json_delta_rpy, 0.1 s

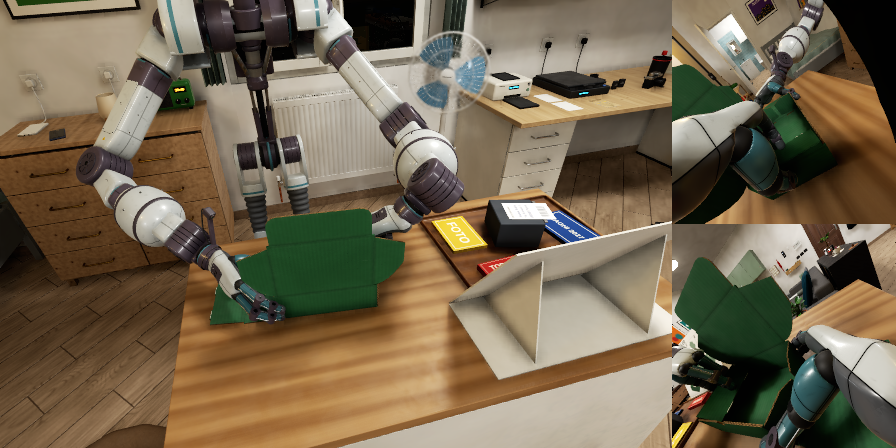R 714 -40 43, 9 93 -35, 99 -12 -6, 119, tips 21 -26 144, 29 143 145, 6 142 148. L 739 150 68, -3 -12 -99, 13 98 -12, 27, tips 22 -25 153, 22 -90 154, 9 -54 85. Base. Camera 1359 -29 640, -80 16 -57, 23 97 -5

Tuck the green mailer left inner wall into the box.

{"left": {"position": {"x": 0.3, "y": 1.1, "z": -2.6}, "rotation": {"roll": 0.6, "pitch": -0.1, "yaw": 0.0}, "grip": 0.08, "thumb": {"thumb_x": -0.4, "thumb_y": -1.4, "thumb_z": 0.0}, "index": {"index_x": 0.0, "index_y": 1.4, "index_z": 0.0}}}
